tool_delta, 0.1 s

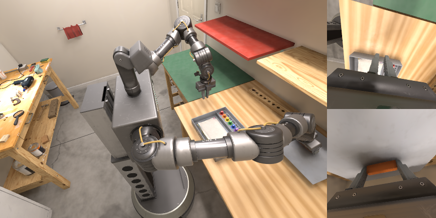R 584 790 447, 50 85 15, -30 0 95, 80. L 158 722 810, -1 100 -1, 96 1 30, 15. Base. Camera 860, -11 70 71, 99 16 0

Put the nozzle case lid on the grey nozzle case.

R510513468500500500481 L500500500500500500500 B500500500
